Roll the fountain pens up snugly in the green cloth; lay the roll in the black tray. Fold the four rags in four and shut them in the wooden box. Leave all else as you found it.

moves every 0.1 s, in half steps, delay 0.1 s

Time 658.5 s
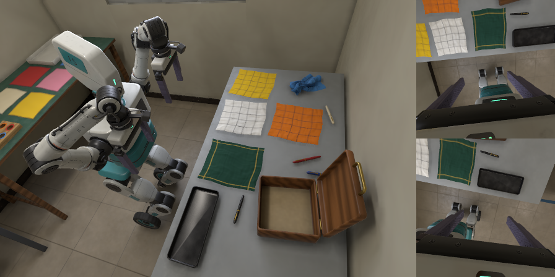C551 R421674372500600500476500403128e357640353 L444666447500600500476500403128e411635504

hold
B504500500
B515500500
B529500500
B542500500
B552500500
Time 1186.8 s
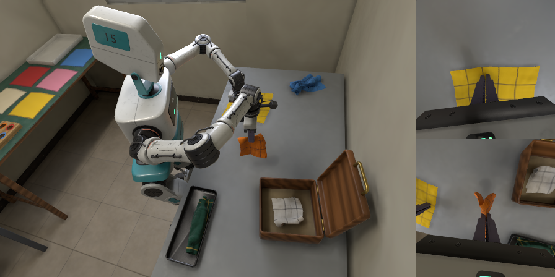C551 R520722417500600500486500401003e479647355 L518766493515599495406515530004e468684559

R531488470e497498495 L486504450
R531488470e499502496 L486504450
R531492470498498500500e499504496 L486504452
R529494469 L487504456
R527494469 L488504461
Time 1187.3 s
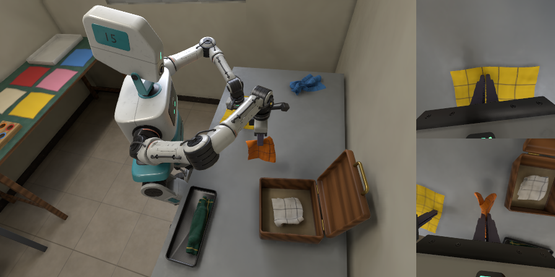C551 R529718409500600500488500401003e479648353 L515766480515599495406515530004e474684551

R527496471 L491504465
R527498471500498500500 L492504472
R525500470 L494504478e510498484
R522500472 L495504485e506498489
R523500470 L498504491e503500495
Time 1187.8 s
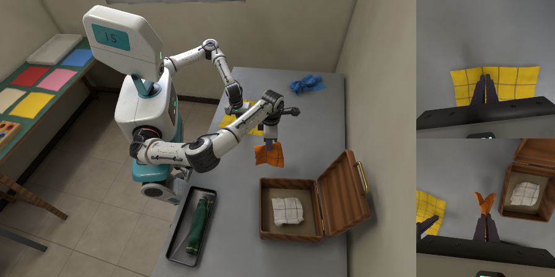C551 R536718401500600500488500401003e479650352 L513766473514599495406515530004e478684545

R523500470 L499502496e503498495
R523500468 L500492500
R521502468 L500482500500500500504
R521500470e501500496 L501474504500500502500
R520500472e500500498 L502472511502500502509
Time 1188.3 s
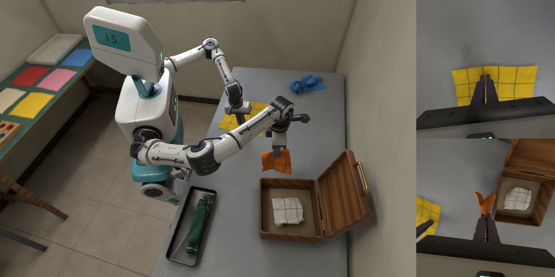C551 R542718392500600500488500401003e479652351 L513763472514599495406515530004e478683545

R518500471e500502498 L504466519501498504500
R516502471 L505460526503498507516
R516500473 L507456534503500507500
R516500475 L510456541503500507506
R513500476 L510460547503498507500
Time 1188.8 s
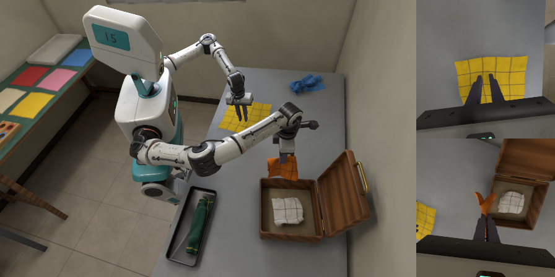C551 R547718384500600500488500401003e480653351 L514753479509600497405510530027e476678548

R511500478 L512462552501500506506
R510500480 L510466557501500504500
R510500482 L512468560503498505507
R510500484 L513472564503500505500
R509500486 L514476568503500505504
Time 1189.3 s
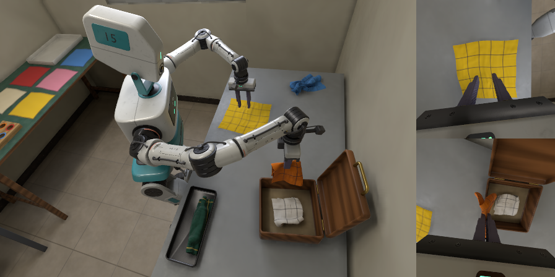C551 R550718379500600500488500401003e481655351 L517743494504600498404504529039e471674555

R507500487 L515482566501500504500
R504500489 L514488560501498504500e482494519
R504500491 L510494547e487492512
R504500493 L506496532502500502500
R503500497 L502498519
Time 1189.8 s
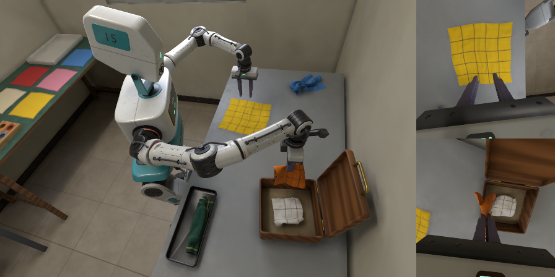C551 R552718376500600500488500401003e481656351 L520739510501600499404501529043e465673561

L501500506500500500503
R500500500
L500500498
hold
hold
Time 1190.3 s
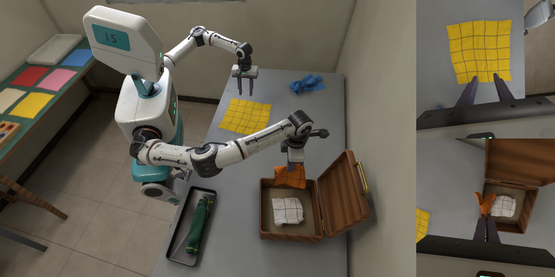C551 R552718375500600500488500401003e481656351 L520739512500600499404500529046e464673562

hold
hold
hold
hold
hold
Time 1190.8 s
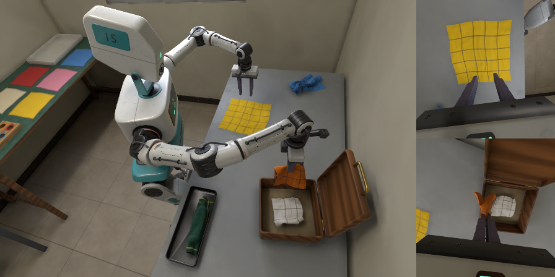C551 R552718375500600500488500401003e481656351 L520739512500600499404500529046e464673562

hold
hold
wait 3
R499504496502500500500
R499506494
R500510492
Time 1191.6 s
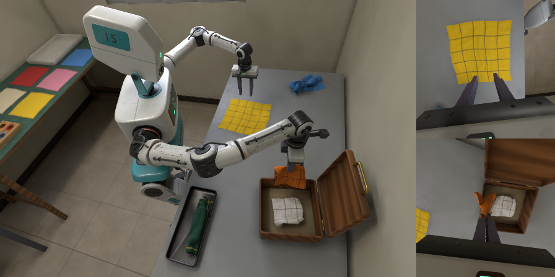C551 R552718375500600500488500401003e481656351 L520739512500600499404500529046e464673562

R498512489
R499514487502500498500
R499516485
R498520489
R497526493502500500500e498504491
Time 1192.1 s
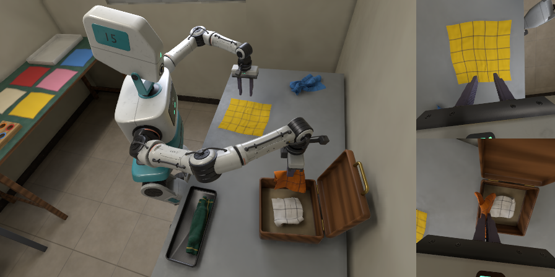C551 R552722372500600502488502401003e480658348 L520739511500600499404500529046e464673562

R499532496
R501534496504500499500
R500538498
R500538500504500499500
R500534498504500499500
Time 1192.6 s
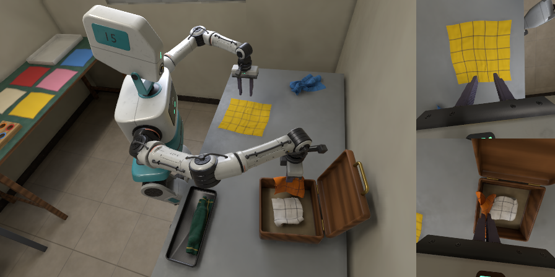C551 R552730371501600504488504401003e480661345 L520739511500600499404500529046e464673562

R499528494506500499500
R497526485506500499500
R497522475508500500500
R496520471509500498500
R496520469509500498500
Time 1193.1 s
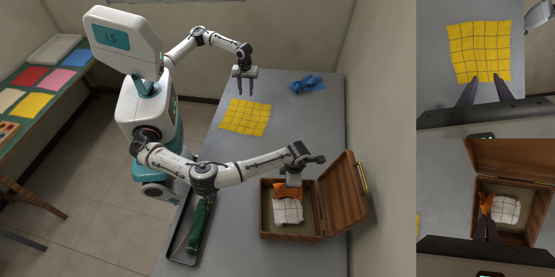C551 R551738368501600510488510401003e478666341 L520739512500600499404500529046e464673562

R496520471508500500500
R496520471508500500500
R496518471509500498500e489510483
R496518472509500498500e489508485
R496518472506500499500
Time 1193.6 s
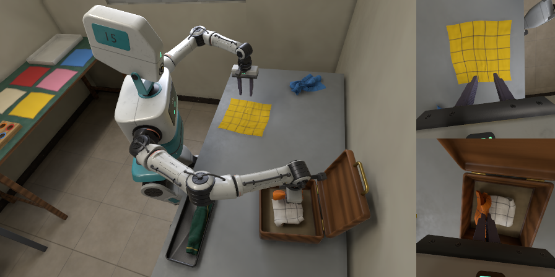C551 R550744359502598518489518402003e475670335 L520739511500600499404500529046e464673562

R496522472508500500500
R498522473509500498500
R498522473509500498500
R495520474508500500500
R495522474508500500500
